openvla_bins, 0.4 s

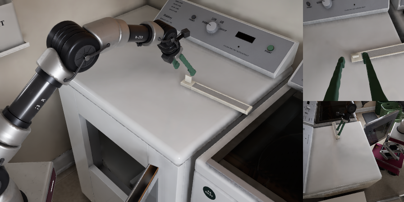R 129 -127 1292, 36 34 87, 78 40 -49, 60. Camera 1763, 0 -77 -63

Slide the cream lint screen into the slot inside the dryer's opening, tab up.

137 134 142 128 128 128 159
